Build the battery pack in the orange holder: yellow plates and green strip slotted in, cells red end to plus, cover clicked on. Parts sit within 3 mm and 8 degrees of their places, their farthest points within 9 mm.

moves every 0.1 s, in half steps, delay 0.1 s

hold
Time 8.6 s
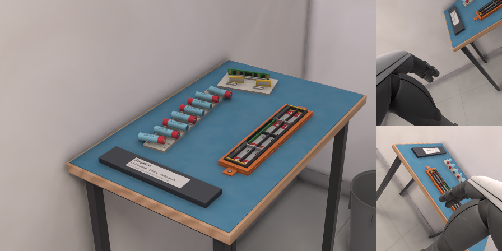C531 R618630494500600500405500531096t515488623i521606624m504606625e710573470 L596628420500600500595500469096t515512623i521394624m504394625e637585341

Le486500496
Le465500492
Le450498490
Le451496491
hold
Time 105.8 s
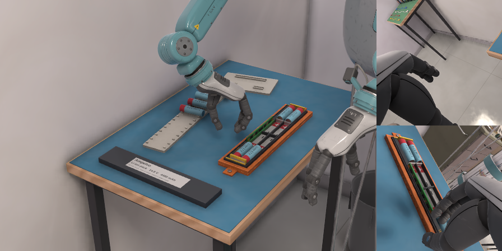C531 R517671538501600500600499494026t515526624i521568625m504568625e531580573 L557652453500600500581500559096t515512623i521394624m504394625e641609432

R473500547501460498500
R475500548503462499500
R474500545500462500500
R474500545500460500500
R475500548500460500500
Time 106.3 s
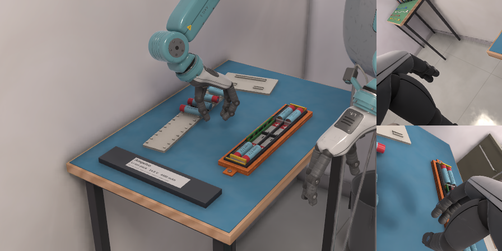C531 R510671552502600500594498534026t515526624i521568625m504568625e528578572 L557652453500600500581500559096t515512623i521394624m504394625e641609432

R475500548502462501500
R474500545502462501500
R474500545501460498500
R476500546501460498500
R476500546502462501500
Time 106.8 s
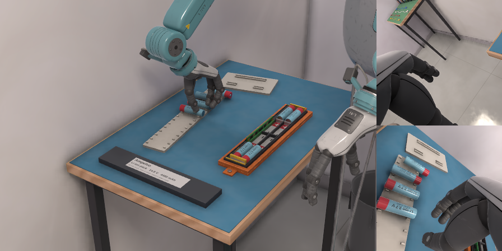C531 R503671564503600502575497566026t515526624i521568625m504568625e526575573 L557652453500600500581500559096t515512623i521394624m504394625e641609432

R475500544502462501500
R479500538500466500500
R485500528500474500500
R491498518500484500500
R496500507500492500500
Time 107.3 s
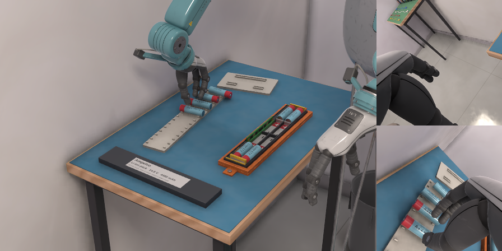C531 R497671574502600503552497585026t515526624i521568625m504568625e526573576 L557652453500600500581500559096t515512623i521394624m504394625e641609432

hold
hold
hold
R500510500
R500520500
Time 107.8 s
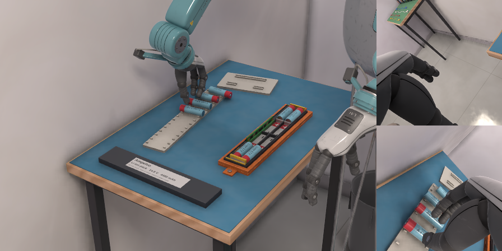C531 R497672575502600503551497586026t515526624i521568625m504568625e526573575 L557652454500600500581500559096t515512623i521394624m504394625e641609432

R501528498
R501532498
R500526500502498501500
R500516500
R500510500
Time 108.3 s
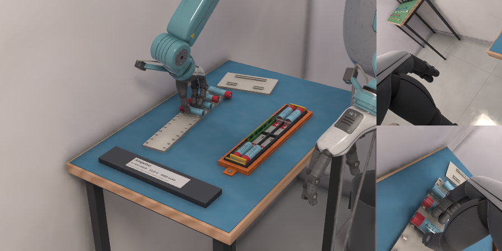C531 R497679575502600503550496586026t515526624i521568625m504568625e527578571 L557652453500600500581500559096t515512623i521394624m504394625e641609432

R500508500
hold
R500502500
Rt500502500i500497500m500497500
Rt500505500i500495500m500495500
Ri500495500m500495500
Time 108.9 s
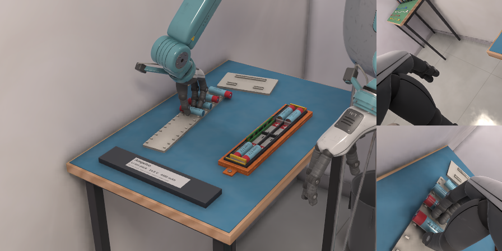C531 R497680575502600503550496586022t515528624i521565626m504565625e527579570 L557652453500600500581500559096t515512623i521394624m504394625e641609432

Rt500504500i500494500m500495500
Rt500504500i500494500m500495500
Rt500501500i500494500m500495500
Rt500502499i500498499m500499499
Rt500506498i500497498m500499499
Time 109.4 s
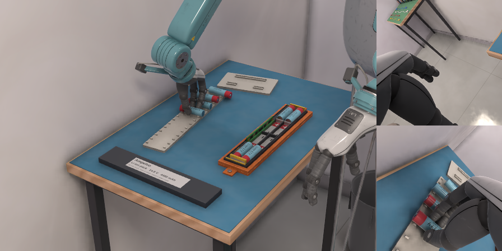C531 R497680575501600503550496587014t515530625i521559626m504560626e527579570 L557652454500600500581500559096t515512623i521394624m504394625e641609432

Rt501511497i500495498
Rt501511497i500494498m500498499
Ri500493498m500497498
Rm500496499
Rm500496499
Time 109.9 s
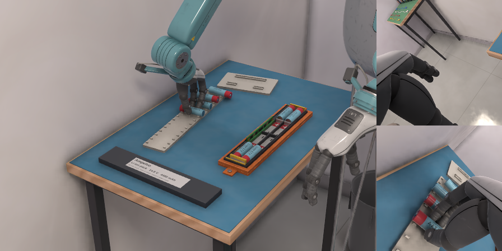C531 R497680575501600503550496587013t515532624i522559625m504560625e527579570 L557652454500600500581500559096t515512623i521394624m504394625e641609432

Ri499493498
hold
R500498500
R500488500
R500476500
R501464498500502500500
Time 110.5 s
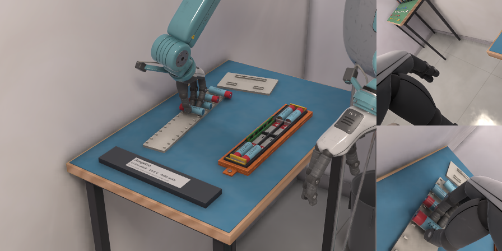C531 R497677575501600503550496587012t515532624i521559626m504560625e527577572 L557652453500600500581500559096t515512623i521394624m504394625e641609432

R504460498498508499500
R513472494497518501500
R522488490497528501500
R532498487497536501500
R538500484496538502500
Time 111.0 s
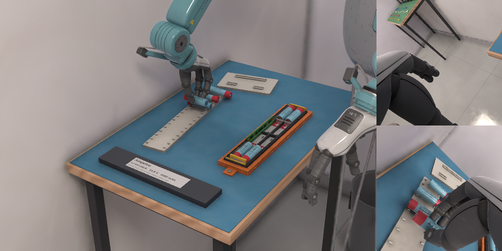C531 R502671573501600501566498575012t515532624i521559626m504560625e527572577 L557652453500600500581500559096t515512623i521394624m504394625e641609432

R542500481498538503500
R543500480498540503500
R543500480498540503500
R542500481498538503500
R542500481498538503500
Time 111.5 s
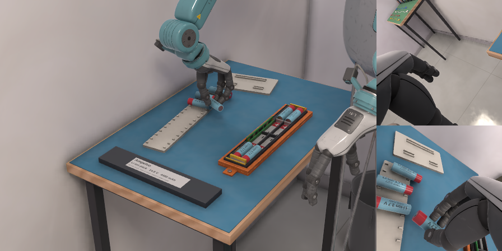C531 R513671567497600500588503547012t515532624i521559626m504560625e530570582 L557652453500600500581500559096t515512623i521394624m504394625e641609432

R543500480498540503500e517492522
R543500480498540503500
R542500481498538503500
R543498480498538503500
R543498480498540503500
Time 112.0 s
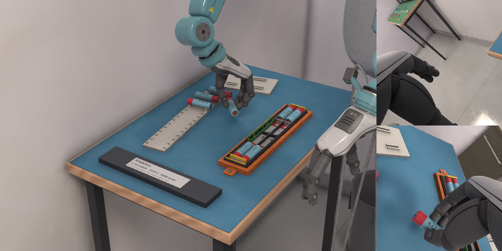C531 R525671562493600500599507512012t515532624i521559626m504560625e534567587 L557652453500600500581500559096t515512623i521394624m504394625e641609432

R543500480498540503500
R543500480501538503500
R540500480501538503500
R541502479500538504500
R543502480500540504500
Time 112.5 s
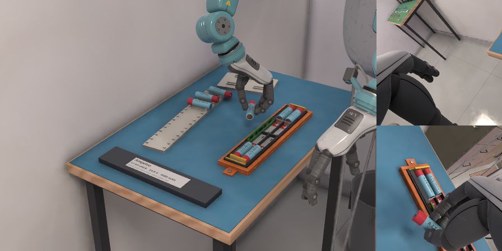C531 R536671556490599503596510476012t515532624i521559626m504560625e536563591 L557652453500600500581500559096t515512623i521394624m504394625e641609432

R543504480501540503500
R539506482501538503500
R537506483501536503500
R526504488501530503500
R516502493502520501500
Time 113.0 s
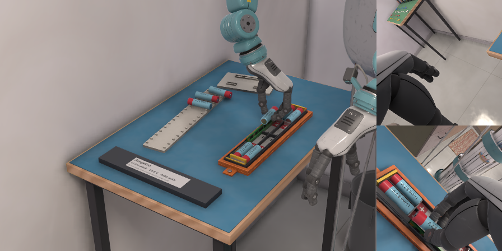C531 R546673552489599508582514445012t515532624i521559626m504560625e539561594 L557652453500600500581500559096t515512623i521394624m504394625e641609432

R507500497500510500500
hold
hold
hold
hold
R498504499
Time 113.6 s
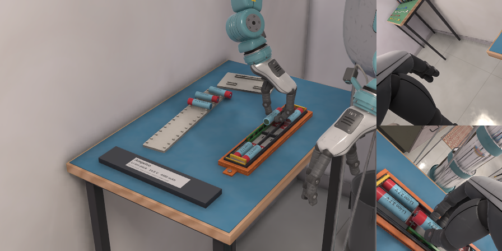C531 R547673552489599508580514441012t515532624i521559626m504560625e539561594 L557652454500600500581500559096t515512623i521394624m504394625e641609432

R498508499
R501512498
R503516499
R500516500
R500514500t500507498i500495498
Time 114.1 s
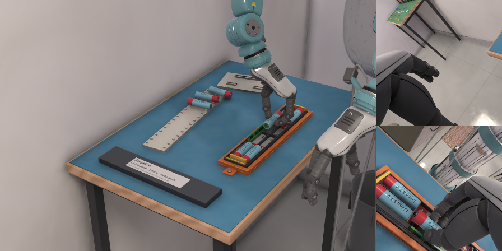C531 R546676552489599508580514441012t515532624i521559626m504560625e540564594 L557652453500600500581500559096t515512623i521394624m504394625e641609432

R500508500t500502500i500498500m500499500
Rt500499500i500501500m500501500
Rt500499500i500502500m500502500
Rt500498500i500502500m500502500
Rt500498500i500503500m500503500
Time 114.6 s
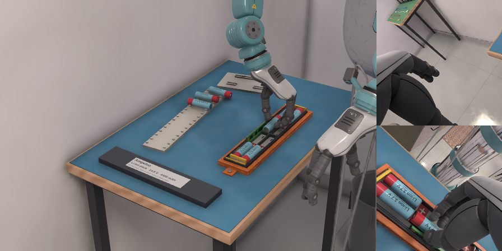C531 R546677552489599509580514441016t515530624i521561626m504561626e540565593 L557652453500600500581500559096t515512623i521394624m504394625e641609432

Rt500497500
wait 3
Rt501497501
hold
hold
R498496503498500496500t500503501i500494500m500494500
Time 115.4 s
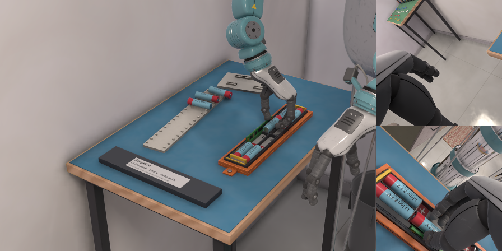C531 R547677551489599509580514441020t515528624i521563626m504564626e540565593 L557652453500600500581500559096t515512623i521394624m504394625e641609432

R499486506495500492500
R499482506493500489500t500505500i500494500m500494500
R498486503491500488500t500506500i500493500m500494500
R496492502490500489500t500506500i500494500m500494500
R499498502493500493500t499505500i500494500m500494500
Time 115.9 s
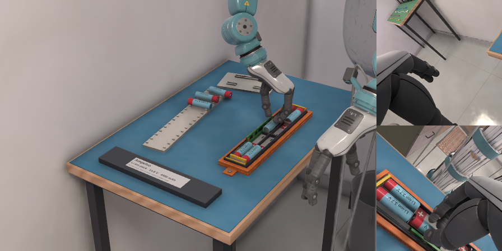C531 R546674552497600503580504441006t516534625i521555626m504555626e540563594 L557652453500600500581500559096t515512623i521394624m504394625e641609432

R500504500496500495500t499506499
R500512500t500506499
R498516499t500505500
R499516502t500503500
R499518502t501504499i500498499m500499500
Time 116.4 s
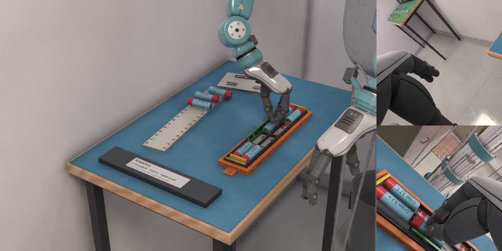C531 R546676552501600500580500441000t515540625i521550626m504550625e541566593 L557652453500600500581500559096t515512623i521394624m504394625e641609432

R496518502t501506498i499496499m500499500
R495516504t502514494i499492496m500497499
Rt502513495i499490496m500496499
Rt501507498i500494498m500497501
hold
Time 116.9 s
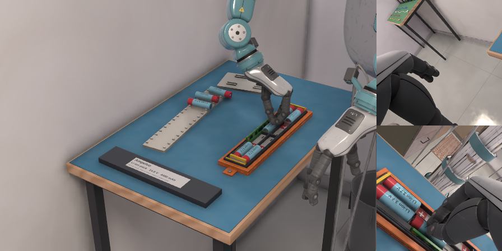C531 R547676552501600500581499441000t514540624i521548625m504548623e542567593 L557652453500600500581500559096t515512623i521394624m504394625e641609432

R493512503
R492502505
R491490506m500499500
R491478506502496501500t501502498i500501500m500504500
R492470505500490500500t501493500i500513503m499515502
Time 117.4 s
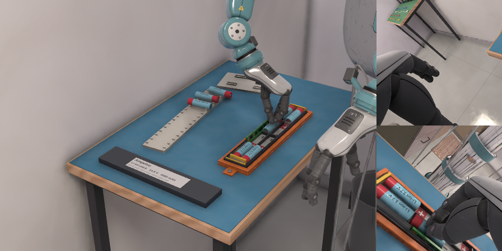C531 R546675553500600500581500441000t514539625i522548625m504547625e540564594 L557652454500600500581500559096t515512623i521394624m504394625e641609432

R484478511500480500500t501488500i500514500m499517501
R474492519500472500500t501488500i501518501m500516500
R466500524500466500500t500492500i500513499
R465500526499462497500m501504500
R464500525499460497500
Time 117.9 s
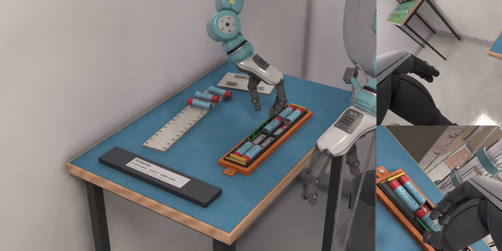C531 R540671557500600500592500462025t515527624i522566626m504567625e537564592 L557652454500600500581500559096t515512623i521394624m504394625e641609432

R464500525500460500500
R465500526500460500500
R464500527501462498500
R463500526503462499500
R464500525502460501500
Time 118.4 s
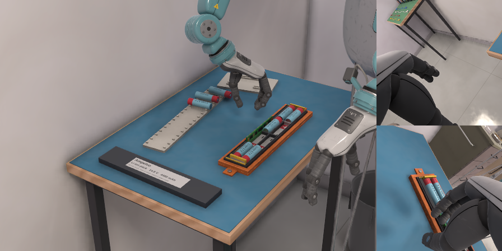C531 R530671564502600500600498498027t515526624i522568626m504568625e535567588 L557652454500600500581500559096t515512623i521394624m504394625e641609432

R464502525500460500500
R464500525500462500500
R465500526501462498500
R464500527501460498500
R463500526500460500500
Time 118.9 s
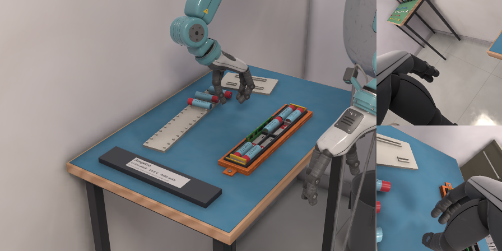C531 R520671571502600501594498534027t515526624i522568626m504568625e532570584 L557652454500600500581500559096t515512623i521394624m504394625e641609432

R463500526502462501500
R464500525502462501500
R465500526500460500500
R464500525500460500500
R464500525502462501500
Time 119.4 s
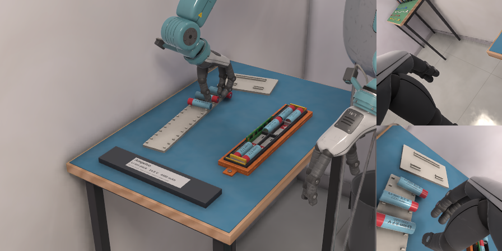C531 R510671578502600501575497566027t515526624i522568626m504568625e530570582 L557652453500600500581500559096t515512623i521394624m504394625e641609432

R466500524502462501500
R470500522501466498500
R477500514500474500500
R488500509500484500500
R494500506502492501500
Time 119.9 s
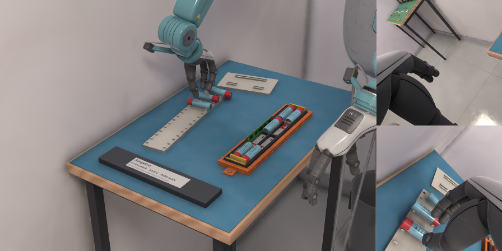C531 R503671583502600503553497585027t515526624i522568626m504568625e529569582 L557652453500600500581500559096t515512623i521394624m504394625e641609432

hold
R501500498500500500500
hold
R500502500
R502510501
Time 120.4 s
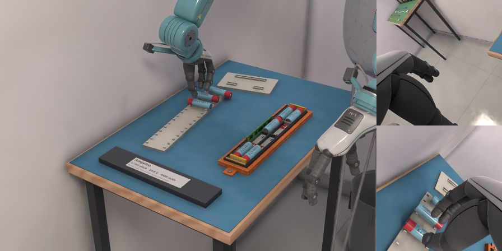C531 R502671584502600503551496586027t515526624i522568626m504568625e529570581 L557652453500600500581500559096t515512623i521394624m504394625e641609432

R503520499
R501528498
R499532497
R501526498
R500518500
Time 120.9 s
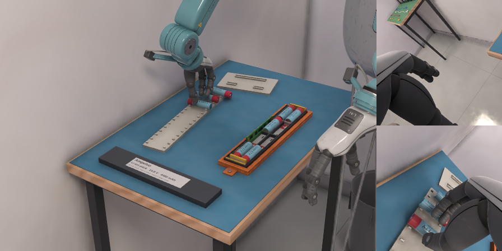C531 R502677583502600503551496586027t515526624i522568626m504568625e530575578 L557652453500600500581500559096t515512623i521394624m504394625e641609432

R500510500
R500508500
hold
hold
Rt500503500i500495500m500497500
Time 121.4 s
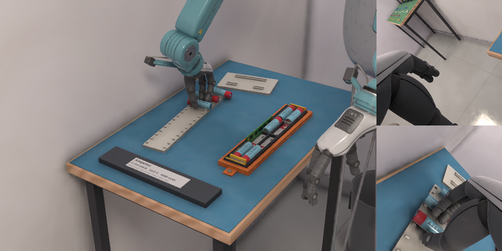C531 R502679583502600503551496586027t515526624i522568626m504567625e530577576 L557652453500600500581500559096t515512623i521394624m504394625e641609432

Rt500506500i500493500m500495500
Ri500493499m500495500
Rt500505500i500493499m500495500
Rt500504500i500493500m500495500
Rt500499500i499499500m500495500
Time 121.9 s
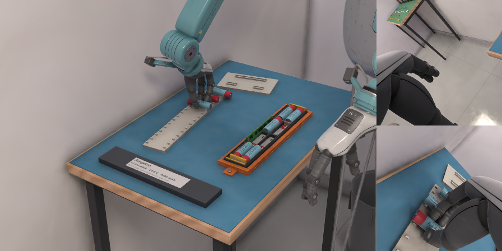C531 R503680583502600503551496586015t515531625i522560626m504561626e530577576 L557652453500600500581500559096t515512623i521394624m504394625e641609432

Rt500503499i499498499m500499499
Rt500507498i499496498m500499499
Rt501512497i500493498m500499499
Rt501512497i500493498m500497499
Ri500492498
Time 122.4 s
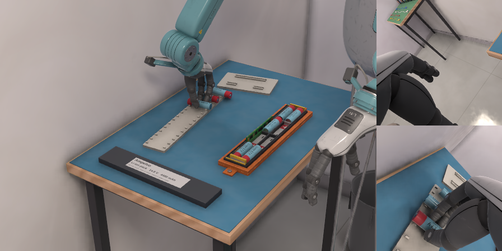C531 R503680583502600503551496586013t515532624i521559626m504560626e530577576 L557652453500600500581500559096t515512623i521394624m504394625e641609432

Rt501511497i499492497m500496498
hold
hold
R500488500
R500474500
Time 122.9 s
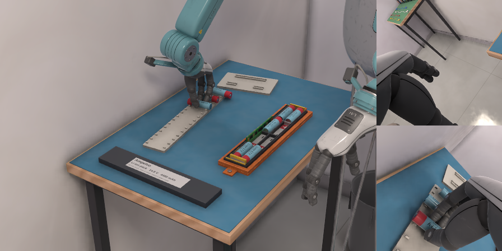C531 R503679583502600503551496586012t515532624i521559625m504560625e530576577 L557652453500600500581500559096t515512623i521394624m504394625e641609432

R503462499500502500500
R504460498500506500500
R512472491497518501500
R521488485496528502500
R533496478496534502500
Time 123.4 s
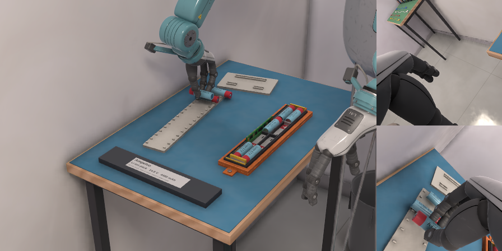C531 R505671581501600502561498579012t515532624i521559625m504560625e529569582 L557652453500600500581500559096t515512623i521394624m504394625e641609432

R537498474496538502500
R541500471497540501500
R542500470499540502500
R542500470498540503500
R541500471498538503500
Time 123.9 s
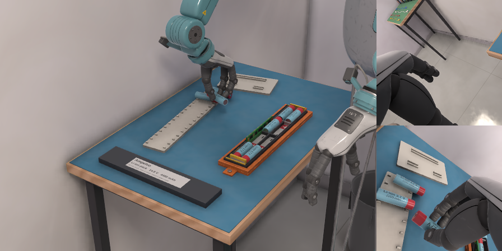C531 R516671574498600500585502552012t515532624i521559625m504560625e531568585 L557652453500600500581500559096t515512623i521394624m504394625e641609432

R541500471498538503500
R542500470498540503500
R542500470498540503500
R541500469498538503500
R541500469498538503500
